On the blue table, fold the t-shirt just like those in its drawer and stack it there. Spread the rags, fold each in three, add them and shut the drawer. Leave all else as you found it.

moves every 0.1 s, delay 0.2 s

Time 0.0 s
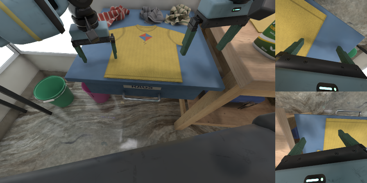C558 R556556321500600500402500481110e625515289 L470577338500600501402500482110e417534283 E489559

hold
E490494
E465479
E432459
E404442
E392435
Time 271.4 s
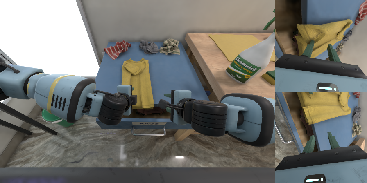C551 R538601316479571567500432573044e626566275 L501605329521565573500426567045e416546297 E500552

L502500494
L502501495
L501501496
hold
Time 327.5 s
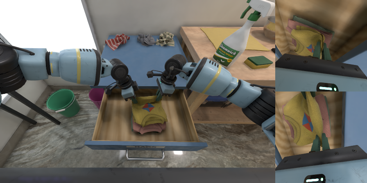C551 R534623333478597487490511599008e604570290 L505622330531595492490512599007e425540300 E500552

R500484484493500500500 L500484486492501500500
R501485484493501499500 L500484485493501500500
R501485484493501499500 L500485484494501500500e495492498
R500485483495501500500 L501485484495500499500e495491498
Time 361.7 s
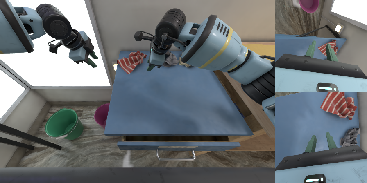C551 R519585357481592534515468594034e592553298 L456581360517591537500462593035e395520283 E500552

R482510517495514507500 L496501499
R482511517495514506500 L496501499
R482512516495513506500 L496501499
R482512516496513507500 L496501498
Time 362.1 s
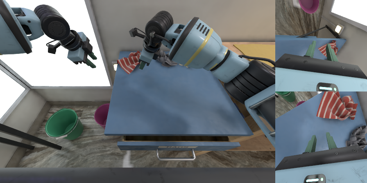C551 R511589364479593531537478590034e581554300 L455581359517591537500462593035e394521282 E500552

R482513516496514507500 L495501498
R482514516496514506500 L495501498
R482516516496512505500 L494502498
R483517516496510505500 L494502498
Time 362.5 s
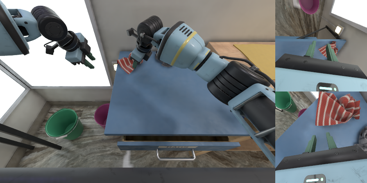C551 R503595371476593529556489582034e569555301 L453582358517591537500462593035e392521281 E500552

R483519516497509505500 L493502498
R483519515497508504500 L493502498
R486516512498507503500 L494502498
R490511508499505502500 L495502498
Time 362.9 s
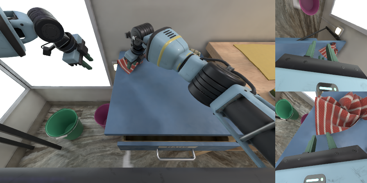C551 R497602377474593527566497575034e558555300 L450583358517591537500462593035e391522280 E500552

R496507505
hold
hold
hold
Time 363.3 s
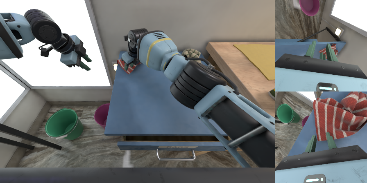C551 R494606380473593527571500571034e544552297 L449583357517591537500462593035e390523279 E500552

R501502500
R501504500
R502506501
R501507501
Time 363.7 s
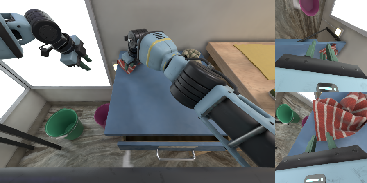C551 R494607380473593527571500571034e544552297 L449583357517591537500462593035e389522279 E500552

R501508500
R501508500
R502506501e489497497
R501504500
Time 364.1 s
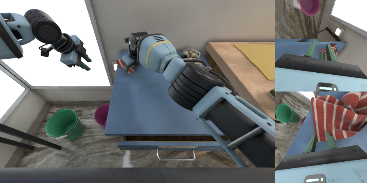C551 R495610381473593527571500571034e543553297 L449583357517591537500462593035e390522279 E500552

hold
hold
R500500500
hold
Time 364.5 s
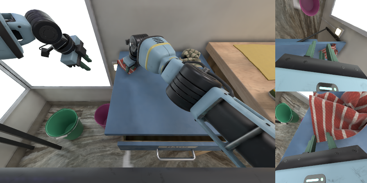C551 R495612381474593527571500571034e541553296 L449583357517591537500462593035e390523279 E500552

hold
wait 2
R500502501
hold
R498501500
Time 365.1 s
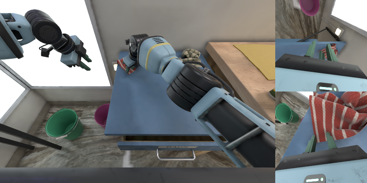C551 R495612381473593527571500571034e541553296 L449583357517591537500462593035e389523279 E500552

R499500500500500500497
hold
hold
hold
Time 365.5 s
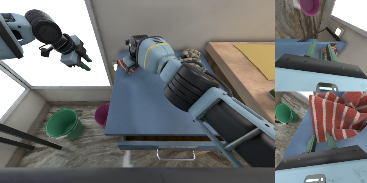C551 R495612381473593527571500571031e539552295 L449583357517591537500462593035e389523279 E500552

hold
R500499503502500502500e518511505
R500500502504500504500e538523510
R501501500504500505500
R500501498504500505500
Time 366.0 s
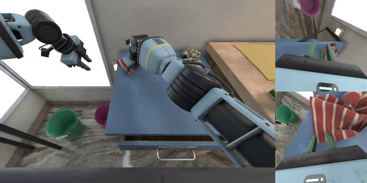C551 R495612382471591530571499571031e547557297 L449583357517591537500462593035e390523279 E500552

R500499499503500503500
hold
hold
R499501500
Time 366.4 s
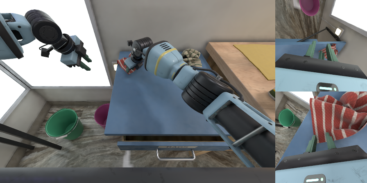C551 R495612381467588534571500571031e555562298 L449583357517591537500462593035e389523279 E500552

R499501500
R499502500
R499502501
R499503501
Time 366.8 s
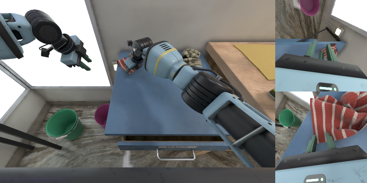C551 R495612381467588533571500571031e555562298 L449583357517591537500462593035e389523279 E500552

hold
R500504500500500500494
hold
hold
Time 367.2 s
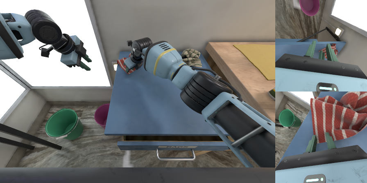C551 R494612382467588534571500571031e554561298 L449583357517591537500462593035e389523279 E500552

hold
R501504500499500500494
hold
R501504500500500500494
